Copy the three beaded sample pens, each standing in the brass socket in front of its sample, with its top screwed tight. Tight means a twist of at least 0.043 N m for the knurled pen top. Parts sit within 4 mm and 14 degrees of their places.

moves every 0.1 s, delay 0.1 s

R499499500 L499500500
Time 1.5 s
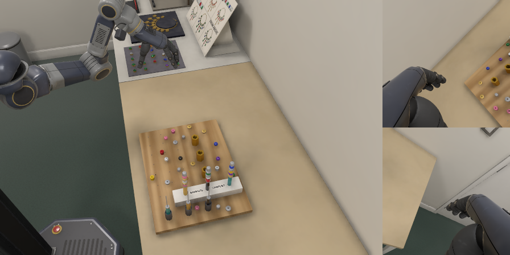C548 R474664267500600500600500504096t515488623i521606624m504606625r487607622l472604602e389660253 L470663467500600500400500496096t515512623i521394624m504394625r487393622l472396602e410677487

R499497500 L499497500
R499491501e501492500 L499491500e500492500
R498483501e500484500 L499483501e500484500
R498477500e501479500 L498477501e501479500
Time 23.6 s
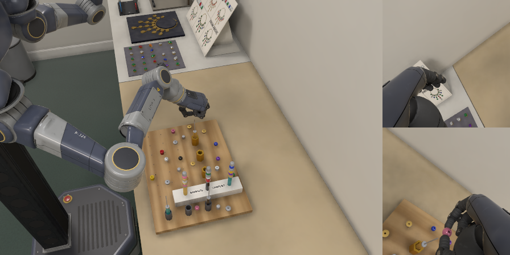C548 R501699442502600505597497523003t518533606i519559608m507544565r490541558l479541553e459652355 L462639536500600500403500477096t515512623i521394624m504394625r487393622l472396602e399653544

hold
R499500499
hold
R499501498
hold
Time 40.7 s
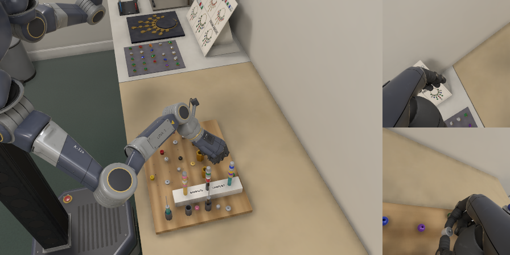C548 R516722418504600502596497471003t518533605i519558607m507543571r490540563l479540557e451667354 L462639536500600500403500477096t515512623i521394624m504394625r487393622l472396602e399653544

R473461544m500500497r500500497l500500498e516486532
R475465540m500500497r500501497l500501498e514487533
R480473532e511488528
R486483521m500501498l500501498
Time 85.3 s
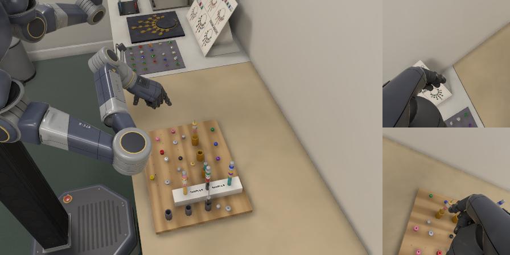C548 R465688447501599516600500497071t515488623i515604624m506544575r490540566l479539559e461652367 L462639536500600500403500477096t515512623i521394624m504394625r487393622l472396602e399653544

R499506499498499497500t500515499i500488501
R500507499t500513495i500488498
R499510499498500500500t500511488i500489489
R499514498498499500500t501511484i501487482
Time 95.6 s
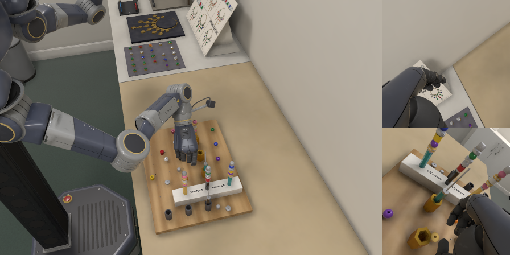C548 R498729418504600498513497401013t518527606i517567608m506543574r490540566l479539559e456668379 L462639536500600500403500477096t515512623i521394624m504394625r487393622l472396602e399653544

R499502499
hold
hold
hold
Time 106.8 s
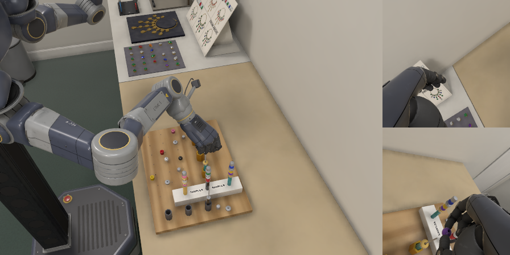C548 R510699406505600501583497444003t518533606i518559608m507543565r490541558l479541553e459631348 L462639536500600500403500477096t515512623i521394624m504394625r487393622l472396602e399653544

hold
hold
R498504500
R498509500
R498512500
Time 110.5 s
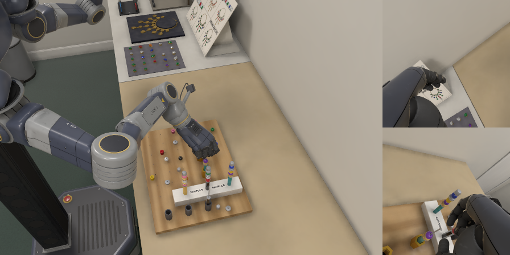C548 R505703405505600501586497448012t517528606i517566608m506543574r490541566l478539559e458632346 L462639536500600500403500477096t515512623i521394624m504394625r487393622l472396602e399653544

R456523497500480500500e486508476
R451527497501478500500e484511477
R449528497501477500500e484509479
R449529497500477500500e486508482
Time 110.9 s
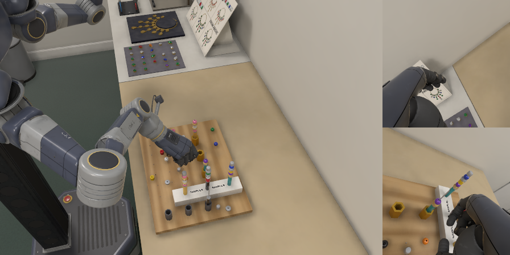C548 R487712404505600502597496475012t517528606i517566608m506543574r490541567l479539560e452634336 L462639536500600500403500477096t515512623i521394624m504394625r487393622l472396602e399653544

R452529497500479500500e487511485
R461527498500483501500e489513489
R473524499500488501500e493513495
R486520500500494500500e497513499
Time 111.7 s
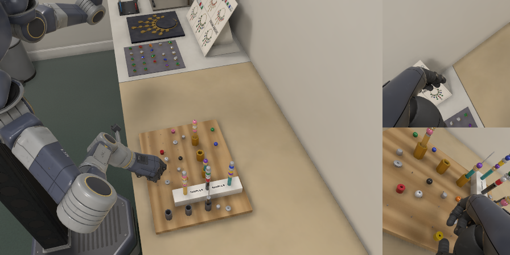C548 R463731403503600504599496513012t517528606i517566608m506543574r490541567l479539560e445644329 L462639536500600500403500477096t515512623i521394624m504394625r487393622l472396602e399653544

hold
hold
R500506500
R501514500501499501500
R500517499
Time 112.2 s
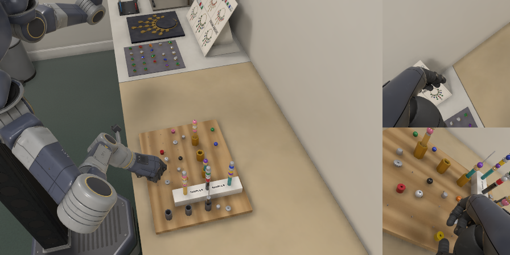C548 R463733403503600504599496512012t517528606i517566608m506543574r490541567l479539560e445645329 L462639536500600500403500477096t515512623i521394624m504394625r487393622l472396602e399653544

R499516499500500500500
R499510499e502506504
hold
hold
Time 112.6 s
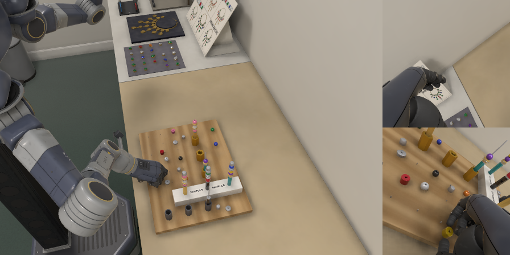C548 R463739403502600504599497513012t517528606i517566608m506543574r490541567l479539560e445649330 L462639536500600500403500477096t515512623i521394624m504394625r487393622l472396602e399653544

hold
Rt500502500i500497500
Rt501505500i501495500
hold
Ri500495500
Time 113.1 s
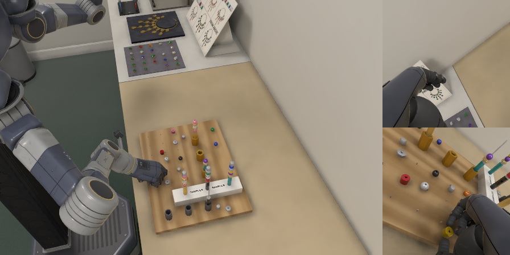C548 R463739403502600504599497513008t517531606i518563608m506543574r490541567l479539560e445649330 L462639536500600500403500477096t515512623i521394624m504394625r487393622l472396602e399653544

R499500500i500495500
R499496500
R499491500t500498500i500499500
R502482500t500500499i501498498m500500499r500500498l500500499
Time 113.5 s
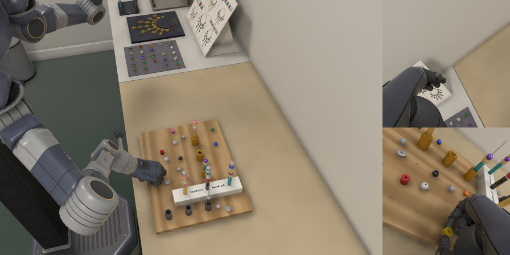C548 R463738403502600504599497513004t518532606i518559608m506543574r490541567l479539560e445648329 L462639536500600500403500477096t515512623i521394624m504394625r487393622l472396602e399653544

R506472500t500502499m500500497r500500497l500500497
R518463500t500504499i501496498e506464500
R531457500m500500497r500500497e507453502
R542458502m500500497r500500497l501500498e506450505
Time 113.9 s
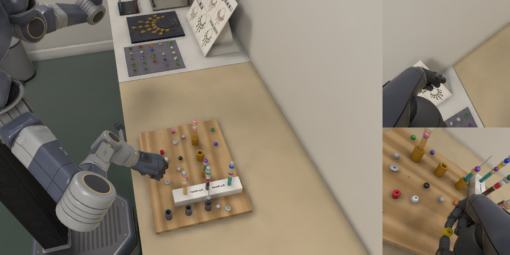C548 R468727403503600504599497513003t518533606i519559607m506543572r490541564l479539557e446639328 L462639536500600500403500477096t515512623i521394624m504394625r487393622l472396602e399653544

R549462502t500503499i500496499m500500497l501501498e505455510
R553465503m500500497r500500497l501501498e505460513
R553466503m500500497r500500497l500500498e503471511
R548470502e502487507
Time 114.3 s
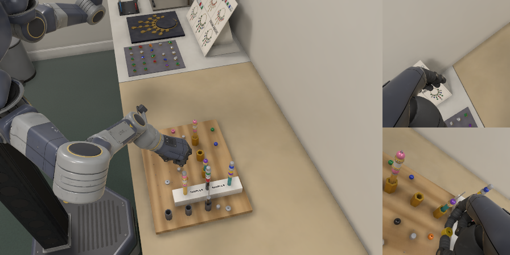C548 R489710404502600504599497513003t518533606i518558608m506544568r490541561l479540555e448618332 L462639536500600500403500477096t515512623i521394624m504394625r487393622l472396602e399653544

R542476501m500500497r500501498l500500498
R530486501
R518496500
R507500500m500501499r499501499l500501499
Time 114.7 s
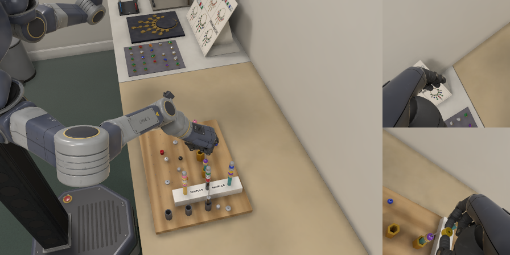C548 R509699406502600504599497513003t518533606i518558608m506544565r490541558l479540553e450614336 L462639536500600500403500477096t515512623i521394624m504394625r487393622l472396602e399653544

R501500499
hold
hold
hold
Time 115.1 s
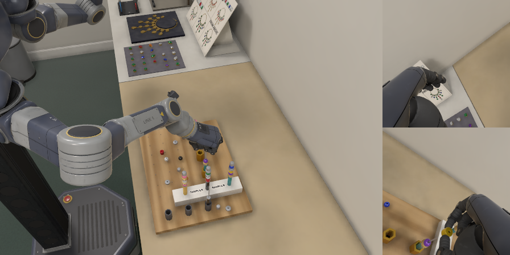C548 R510699406502600504599497513003t518533606i518558608m506544564r490542558l478541552e450614336 L462639536500600500403500477096t515512623i521394624m504394625r487393622l472396602e399653544

hold
R498506500
R498511500
R498512500
R499511499
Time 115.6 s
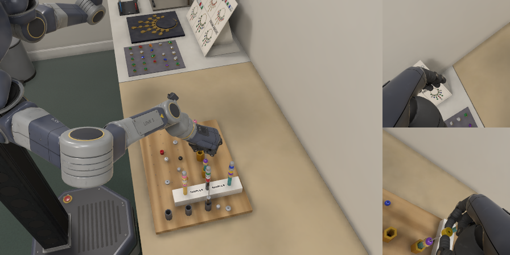C548 R510702406502600504599497513003t518533606i518558608m506545564r490542558l478541552e451616336 L462639536500600500403500477096t515512623i521394624m504394625r487393622l472396602e399653544

R499510499e503507502
R499510499e503505503
R499515500500500499500e504512503
R499521500e505519503
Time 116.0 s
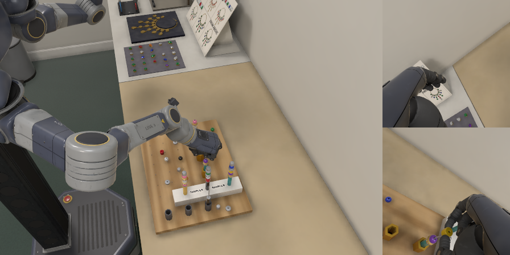C548 R510708406503600504599497513003t518533606i518558608m506545564r490542558l478541552e452621337 L462639536500600500403500477096t515512623i521394624m504394625r487393622l472396602e399653544

R499518499e503515501
R499512499e503510503
Re501505501
R499501500
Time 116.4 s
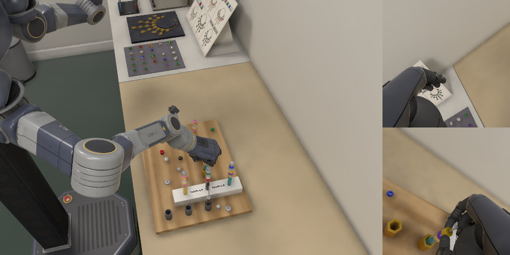C548 R510715406503600504599497513003t518533606i518558608m506545564r490542558l478541552e453626337 L462639536500600500403500477096t515512623i521394624m504394625r487393622l472396602e399653544

hold
hold
hold
Rt500501500i500499500
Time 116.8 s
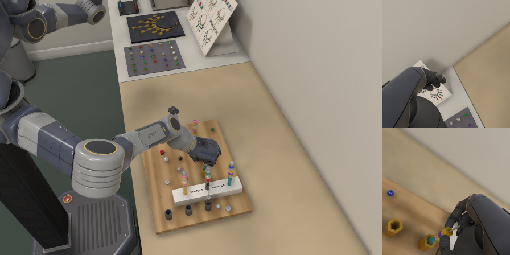C548 R510715406503600504599496513003t518533606i518558608m506545564r490542558l478541552e453626337 L462639536500600500403500477096t515512623i521394624m504394625r487393622l472396602e399653544

Rt500499500i500501500
Rt500497500i500502500
Rt500496500i500503499
Rt500495500i500504500
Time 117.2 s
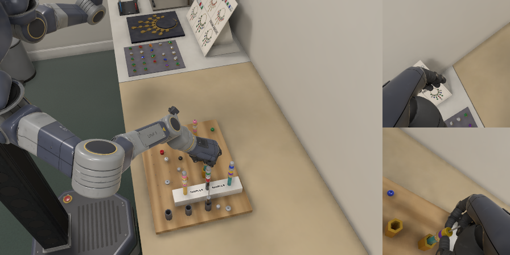C548 R510715406503600504599496513006t518531606i518560608m506545564r490542558l478541552e453626337 L462639536500600500403500477096t515512623i521394624m504394625r487393622l472396602e399653544

Ri499507500m500499505r500498503l500499503
Ri499505500m500500506r501497504
Rm500500506r500499506
Rm500500506l500500502
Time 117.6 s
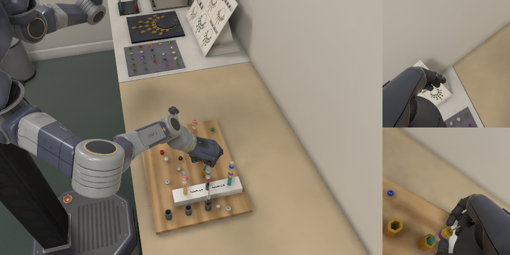C548 R510715406503600504599496513013t518527606i517567608m506544570r490539562l478540555e453626337 L462639536500600500403500477096t515512623i521394624m504394625r487393622l472396602e399653544

Rr500501503
Rr500500502l500500502e497515494
Rr500500502e492533488
Rl500500502e488541486
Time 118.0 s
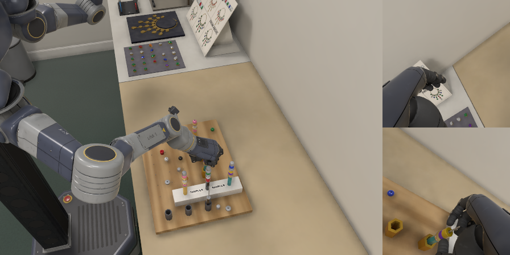C548 R510715406503600504599497513013t518527606i517567608m506544574r490540565l478540557e451633334 L462639536500600500403500477096t515512623i521394624m504394625r487393622l472396602e399653544

Re488542491
R499499500l501500501e487541494
Re486542498
Re485543502
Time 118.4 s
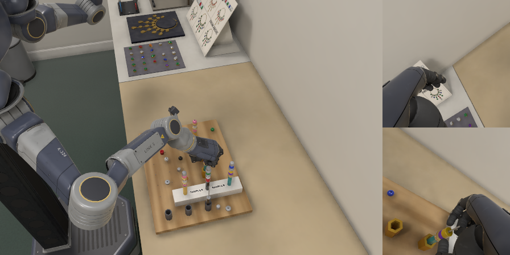C548 R510715406503600504599497513013t518527606i517567608m506544574r490540566l478540558e447647331 L462639536500600500403500477096t515512623i521394624m504394625r487393622l472396602e399653544

Rl500499501e485542506
Re485540509
Re485539513
Re484537516
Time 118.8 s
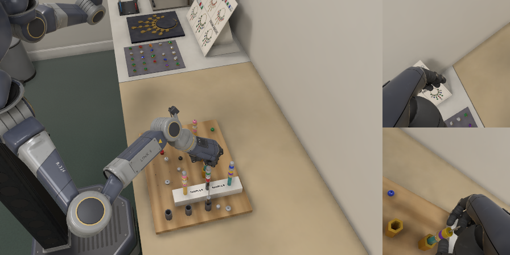C548 R510715406503600504599497513013t518527606i517567608m506544574r490540566l478539559e440665333 L462639536500600500403500477096t515512623i521394624m504394625r487393622l472396602e399653544

Re485535519
Re486532522
R499499500e486529524
R499495500e492518518
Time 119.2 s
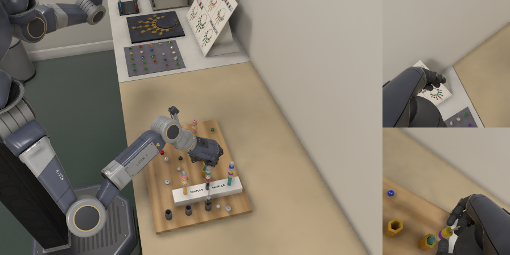C548 R510715406503600504599497513013t518527606i517567608m506544574r490540566l478539559e430684343 L462639536500600500403500477096t515512623i521394624m504394625r487393622l472396602e399653544

R499490500e500507510
R499478499
R500466499
R503463493500496500500
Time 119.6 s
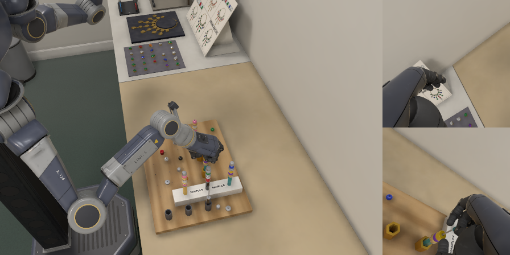C548 R510708406503600504599496513013t518527606i517567608m506544574r490540566l478539559e431685345 L462639536500600500403500477096t515512623i521394624m504394625r487393622l472396602e399653544

R507466485500491500500
R514477470500484500500
R521490457500477501500
R526498449500473500500
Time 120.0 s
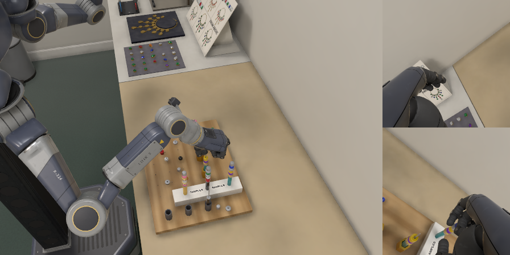C548 R515696396502600504595497531013t518527606i517567608m506544574r490540566l478539559e435678340 L462639536500600500403500477096t515512623i521394624m504394625r487393622l472396602e399653544

R527502447500472500500
R522511456500477499500e507483492
R514522470501483499500
R507538484500490499500
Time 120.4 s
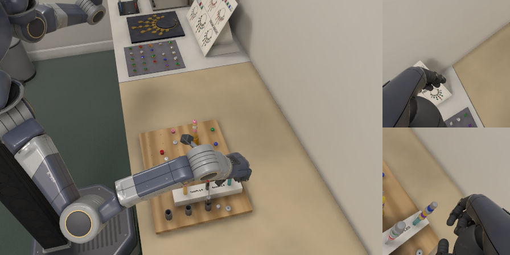C548 R526700376500600505577497564013t518527606i517567608m506544574r490540566l478539559e436671334 L462639536500600500403500477096t515512623i521394624m504394625r487393622l472396602e399653544

R502552495
R499556499
R499552500
R499538500e499508508
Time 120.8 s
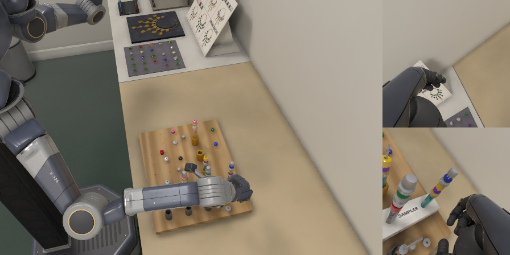C548 R528722373500600505573497568013t518527606i517567608m506544574r490540566l478539559e435676338 L462639536500600500403500477096t515512623i521394624m504394625r487393622l472396602e399653544

R498524500
R498511499
R499503500500500500500
R499499500
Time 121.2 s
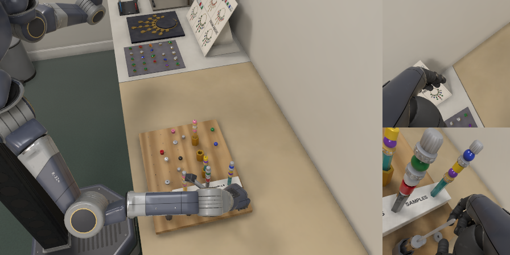C548 R528732373500600505573497568013t518527606i517567608m506544574r490540566l478539559e434679341 L462639536500600500403500477096t515512623i521394624m504394625r487393622l472396602e399653544

hold
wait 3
R499499501
hold
hold
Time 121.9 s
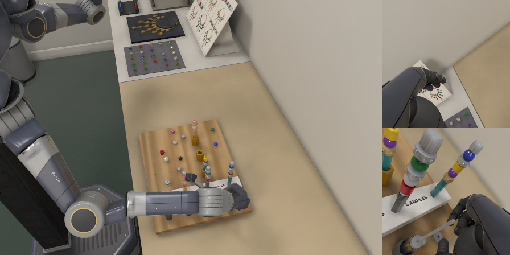C548 R528731374500600505573497568013t518527606i517567608m506544574r490540566l478539559e434679341 L462639536500600500403500477096t515512623i521394624m504394625r487393622l472396602e399653544

hold
R498508499500499500500
R499516499
R499517500
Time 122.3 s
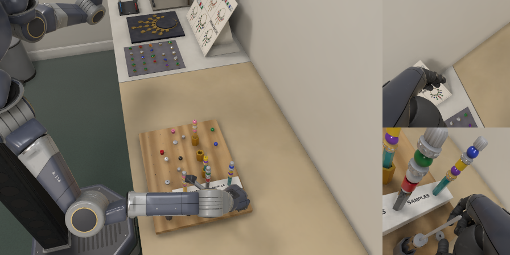C548 R527734373500600505573497569013t518527606i517567608m506544574r490540566l478539559e434680341 L462639536500600500403500477096t515512623i521394624m504394625r487393622l472396602e399653544

R499514500
R499508500
hold
hold
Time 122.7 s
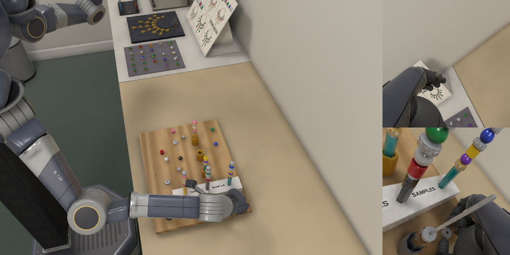C548 R528739373500600505572497569013t518527606i517567608m506544574r490540566l478539559e434681343 L462639536500600500403500477096t515512623i521394624m504394625r487393622l472396602e399653544

hold
Rt500504500i501496500
Rt500505500i501495500
hold
Ri500495500
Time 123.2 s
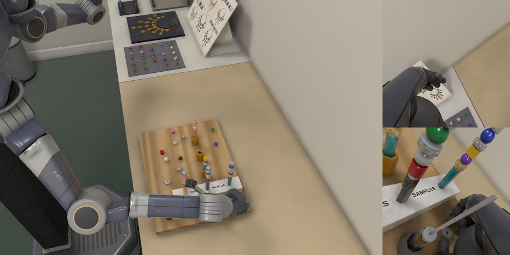C548 R528739373500600504572497569009t517530606i518564608m506544574r490540566l478539559e434681343 L462639536500600500403500477096t515512623i521394624m504394625r487393622l472396602e399653544

Ri500495500
R499496500t500498501i500499500
R499490500t500500499i500499499m500500499r500500499
R499480499t500502498i500498498m500500497r500500497l501500497
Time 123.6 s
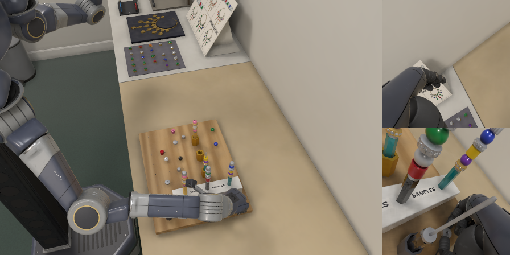C548 R528739374500600504572497569006t517531606i518560608m506544574r490540566l478539559e434681343 L462639536500600500403500477096t515512623i521394624m504394625r487393622l472396602e399653544

R498470499
R499457499t501503499i501496499m500500497r500500497e503488488
R499447501m500500497r500500497l501501498e506483486
R496442505t500502500m500500497l501501498e507482488
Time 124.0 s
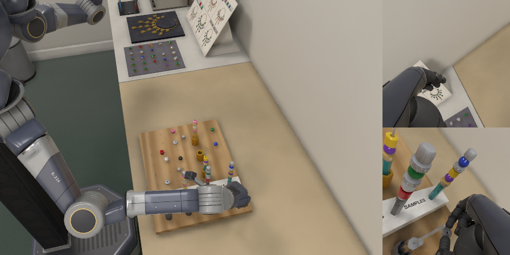C548 R528722373500600504573497569005t518532606i518560607m506544570r490540563l479539556e435676338 L462639536500600500403500477096t515512623i521394624m504394625r487393622l472396602e399653544

R493442511i501496498m500500497r500500497l500501498e507483490
R488452520m500500497r500501497l500500498
R483465530m500500497l500500498
R478479541
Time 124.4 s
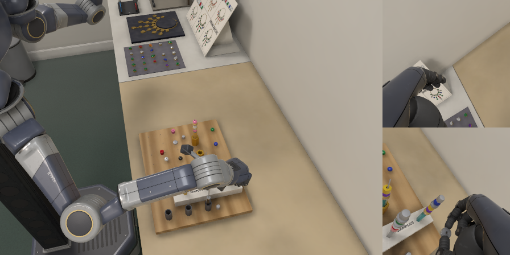C548 R525702378500600504573497569005t518532606i519560608m506544567r490540560l479540554e436672334 L462639536500600500403500477096t515512623i521394624m504394625r487393622l472396602e399653544

R474491549e501506507
R474500548t500502498i500496498m500501499r500501499l500501499e501507508
R478504540
R485506527
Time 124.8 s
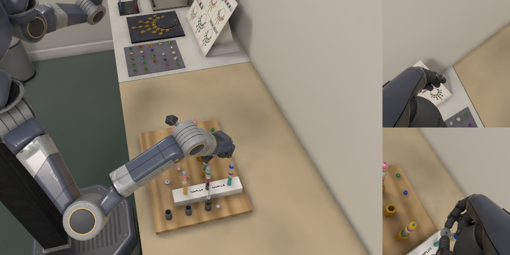C548 R514696398500600504573497569005t518532606i519560608m506544565r490541558l479540553e436674337 L462639536500600500403500477096t515512623i521394624m504394625r487393622l472396602e399653544

R492506514
R496504505
hold
hold
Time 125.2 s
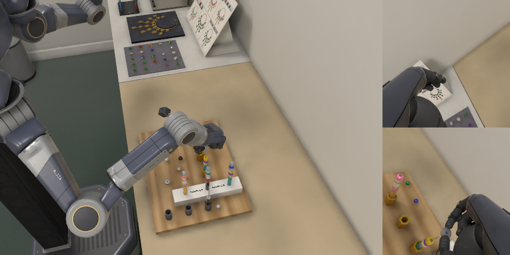C548 R510699406500600504573497569005t518532606i518560608m506545564r490542558l478541552e436676339 L462639536500600500403500477096t515512623i521394624m504394625r487393622l472396602e399653544

hold
R499505499
R500510499
R500512499
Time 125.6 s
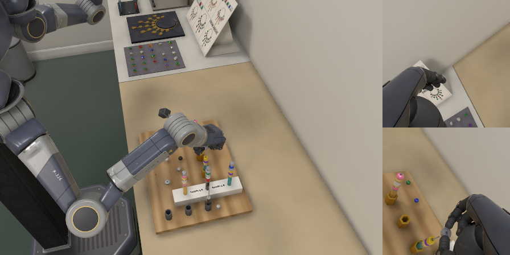C548 R510700406500600504572497569005t518532606i518560608m506545564r490542558l478541552e435677339 L462639536500600500403500477096t515512623i521394624m504394625r487393622l472396602e399653544

R499512499
R499509499
R499508499
R499511500
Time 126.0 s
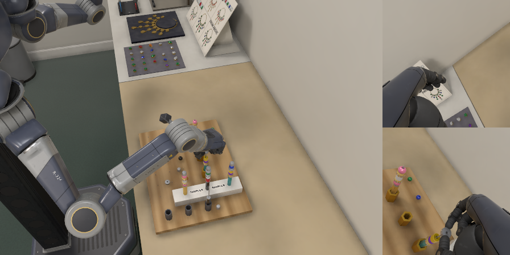C548 R510705406500600505572497569005t518532606i518560608m506545564r490542558l478541552e434679340 L462639536500600500403500477096t515512623i521394624m504394625r487393622l472396602e399653544

R499513500
R499512500
R499509499
R499504499
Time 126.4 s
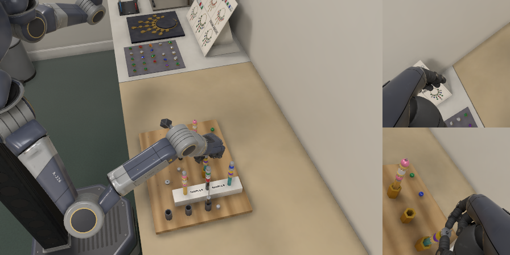C548 R510711406500600504572497569005t518532606i518560608m506545564r490542558l478541552e432682341 L462639536500600500403500477096t515512623i521394624m504394625r487393622l472396602e399653544

hold
hold
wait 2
Rt500501499i501498499
Rt500501500i500499500
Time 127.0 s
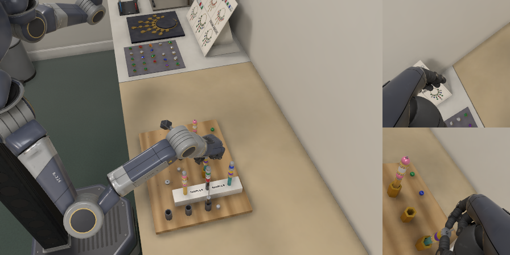C548 R510712406500600504572497569005t518532606i518560608m506545564r490542558l478541552e431682341 L462639536500600500403500477096t515512623i521394624m504394625r487393622l472396602e399653544

Rt500498500i500501500
Rt500497501i499503500
Rt500496500i500504500
Rt500496500
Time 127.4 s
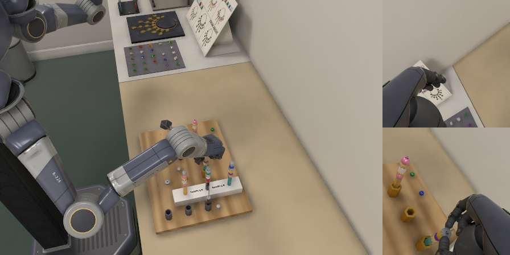C548 R510711406500600504572497569007t518531606i518561608m506545564r490542558l478541552e431682341 L462639536500600500403500477096t515512623i521394624m504394625r487393622l472396602e399653544

Rt500498500i500503500m500499504r500499503l500498502
Rm500499507r500497503l501498503
R499497500m500499507r500499506l501499506
R499493500m500500506l501500504
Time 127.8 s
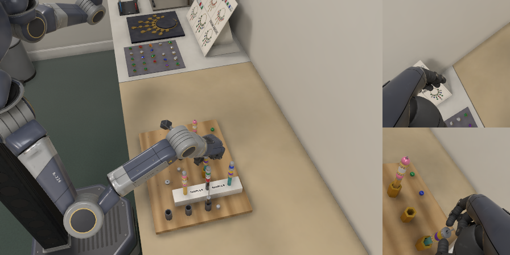C548 R510711406500600504572497569012t518527607i518565608m506544568r490540560l478540554e431682341 L462639536500600500403500477096t515512623i521394624m504394625r487393622l472396602e399653544

R500487502l500500503e507492497
R502480505r500500502l500500502
R504481513m500500501r500500502
R508490526
